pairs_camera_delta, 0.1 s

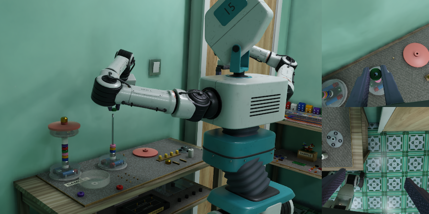R 347 -83 1870, -4 98 21, 81 -10 58, 128. L -206 0 1564, -24 74 62, 90 -7 43, 24. Base. Camera 621, 3 -98 -21

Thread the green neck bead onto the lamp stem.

R: position x=+0 y=+0 z=+0 | L: position x=-5 y=+6 z=+0 rotation rx=+0.0 ry=-0.3 rz=+0.3 grip=-24 | base forward=+0 left=+0 turn_left=+0.0
